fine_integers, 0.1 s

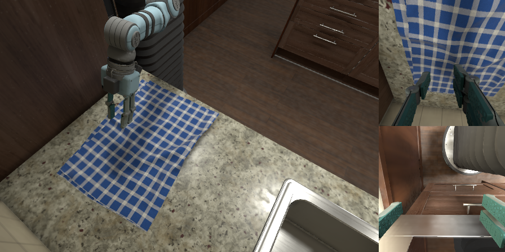R 223 -253 880, 0 0 -100, 0 100 0, 120. L 566 417 1022, 38 2 -92, -17 98 -5, 39. Camera 747 768 1527, -46 -28 -85, -57 82 3
22321,-25255,88049,-1,-31405,10,11994,56577,41721,102197,-2460,27365,-268,3944

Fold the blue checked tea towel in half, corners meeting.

22296,-25253,88088,0,-31415,3,11999,53185,39484,100676,-2626,28998,-260,3945
